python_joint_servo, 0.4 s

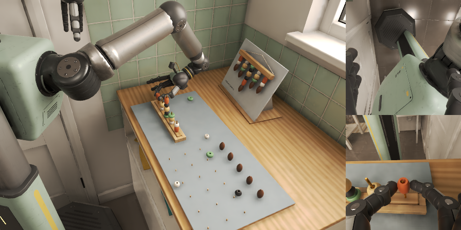R joints -60 140 0 78 -22 97 92, 403 -393 77, -58 68 -45, 76 65 -2, 17, tips 0 -17 145, 23 91 138, 0 17 147, -23 90 139. L joints 162 -12 -95 82 -65 84 -126, 226 -169 411, -22 3 -98, -82 -55 17, 126, tips 0 76 145, 23 -74 147, 0 -74 147, -23 -74 147. Torso joints 684. Camera -516 -631 728, 77 15 -63, 20 -98 1
right.servo_j([-1.040, 2.440, -0.003, 1.368, -0.388, 1.689, 1.604])
right.gripper.move(0.017)
right.move_thumb(0.000, -0.017, 0.145)
right.move_index(0.023, 0.091, 0.138)
right.move_middle(0.000, 0.017, 0.147)
right.move_ring(-0.023, 0.090, 0.139)
left.servo_j([2.823, -0.201, -1.652, 1.431, -1.138, 1.473, -2.205])
left.gripper.move(0.126)
left.move_thumb(0.000, 0.076, 0.145)
left.move_index(0.023, -0.074, 0.147)
left.move_middle(0.000, -0.074, 0.147)
left.move_ring(-0.023, -0.074, 0.147)
torso.move(0.684)

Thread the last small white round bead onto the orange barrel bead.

right.servo_j([-1.044, 2.444, 0.003, 1.358, -0.389, 1.698, 1.608])
right.gripper.move(0.025)
right.move_thumb(0.000, -0.023, 0.145)
right.move_index(0.023, 0.093, 0.136)
right.move_middle(0.000, 0.022, 0.147)
right.move_ring(-0.023, 0.092, 0.137)
